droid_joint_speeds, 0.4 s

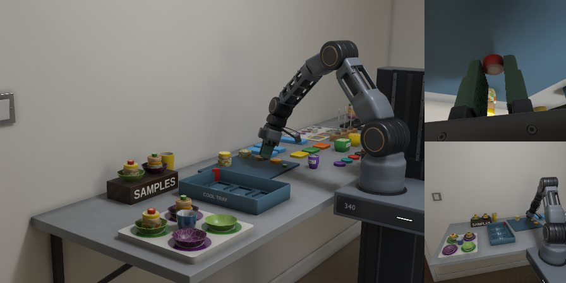R joints 105 33 102 24 38 -75, -23 -491 64, 20 -22 -96, 74 67 0, 20. Torso joints 511. Base. Camera 1761 632 609, -77 -59 -23, -61 79 1

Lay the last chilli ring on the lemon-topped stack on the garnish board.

[-0.29, 0.32, -0.73, -0.39, 0.15, 1.31, 0.79, 0.000, 0.000, 0.000, 0.000]
